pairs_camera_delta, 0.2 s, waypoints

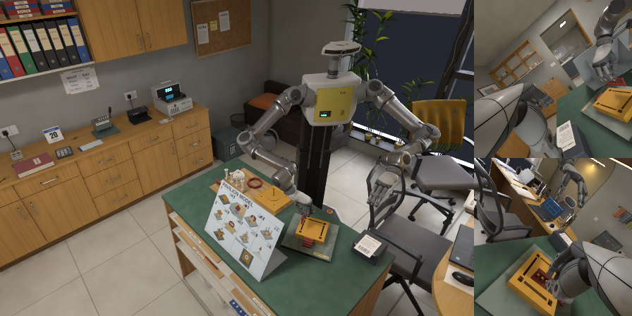R 335 280 1454, 9 86 50, 92 13 -38, 2, tips 18 44 132, 25 63 134, 6 63 132, -11 43 71. L 647 198 1354, -24 93 26, 64 -5 77, 104, tips 9 10 133, 25 -112 135, 6 -113 135, -11 -113 131. Base. Camera 1183, -5 -83 -56

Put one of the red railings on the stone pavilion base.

R: position x=+3 y=+18 z=+9 rotation rx=-0.1 ry=-0.6 rz=-0.4 grip=-2 thumb thumb_x=+5 thumb_y=+21 thumb_z=-10 index index_x=-2 index_y=-10 index_z=-4 middle middle_x=+0 middle_y=-10 middle_z=-5 ring ring_x=+0 ring_y=+0 ring_z=+0 | L: position x=+0 y=+0 z=+0 thumb thumb_x=+0 thumb_y=+0 thumb_z=+0 index index_x=+0 index_y=+0 index_z=+0 middle middle_x=+0 middle_y=+0 middle_z=+0 | base forward=+1 left=+0 turn_left=+0.0
